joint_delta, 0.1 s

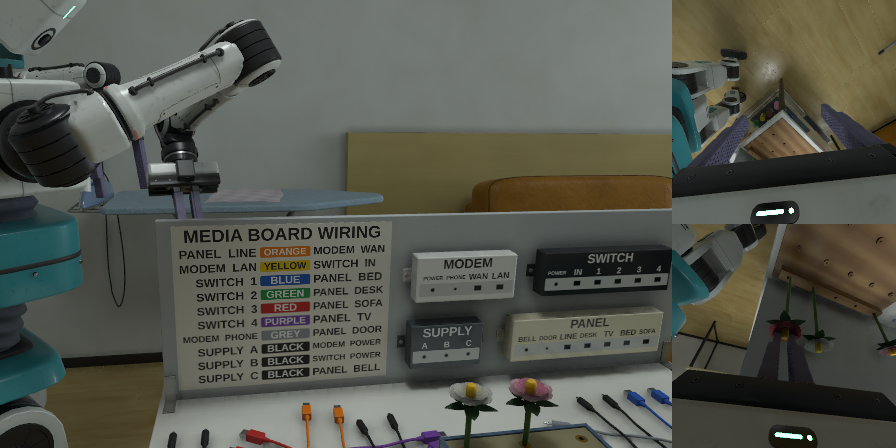R joints 118 17 -118 114 -59 98 19, 297 -185 262, -25 -54 -81, 90 -43 0, 13. L joints 112 59 -95 121 109 -88 -10, 381 206 314, 5 -14 -99, 95 30 0, 128. Torso joints 401. Base. Camera -272 -1004 538, 74 63 -23, 65 -76 2

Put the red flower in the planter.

R501498502496502502499487 B500500500
